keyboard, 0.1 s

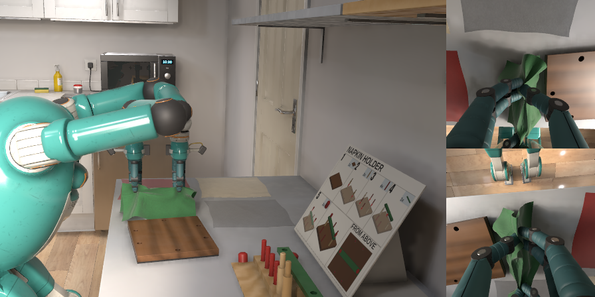R -259 463 1488, 1 100 1, -14 0 99, 0, tips 0 -7 144, 12 3 146, -12 3 146. L -125 463 1505, 0 100 0, 14 0 -99, 0, tips 0 7 145, 12 -4 146, -12 -5 146. Base. Camera 559, 1 22 98, 100 -3 0

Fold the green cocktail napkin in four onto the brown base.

R> r8 L> d1 r8
